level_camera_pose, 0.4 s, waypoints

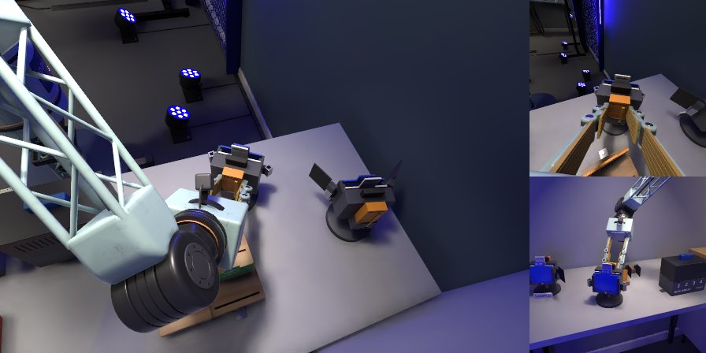R -20 579 307, 16 68 71, 98 0 -21, 43. Camera 714, 8 86 50, 100 -10 0
R495645327516568571598500479043

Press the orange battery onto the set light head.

R495644327515569571598500479066
